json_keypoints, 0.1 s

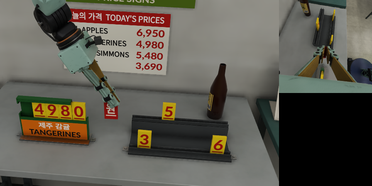R 761 -148 180, 1 -53 -85, -100 0 -1, 9. Camera -213 -292 774, 87 5 -50, 7 -100 3
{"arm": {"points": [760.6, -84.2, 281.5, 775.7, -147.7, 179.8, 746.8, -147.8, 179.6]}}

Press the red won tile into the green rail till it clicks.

{"arm": {"points": [761.3, -46.3, 282.0, 770.9, -108.4, 179.3, 750.7, -108.3, 179.3]}}
